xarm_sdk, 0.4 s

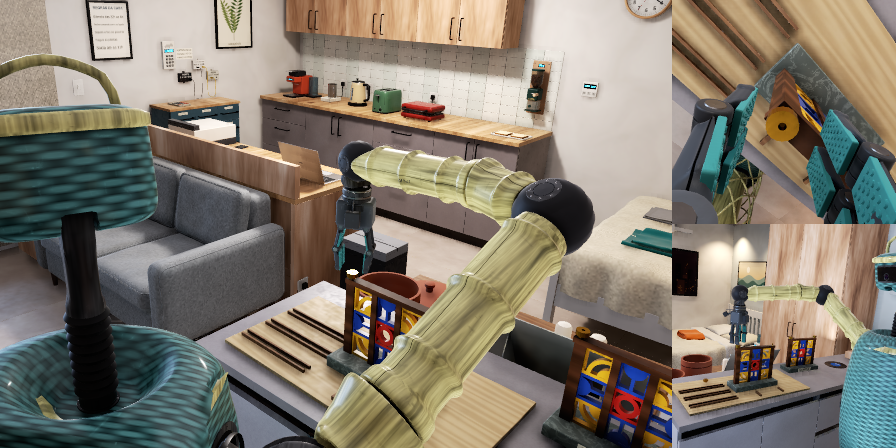R 757 -204 278, -1 0 -100, -7 -100 0, 50. Base. Camera -429 -320 821, 93 12 -36, 15 -99 4
arm.set_servo_cartesian([757.4, -204.0, 278.0, 179.8, 0.8, -4.3])
arm.set_gripper_position(378)
base.move(0.0, 0.0, 0.0)

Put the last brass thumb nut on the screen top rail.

arm.set_servo_cartesian([793.6, -202.4, 289.4, 179.9, 0.7, 9.8])
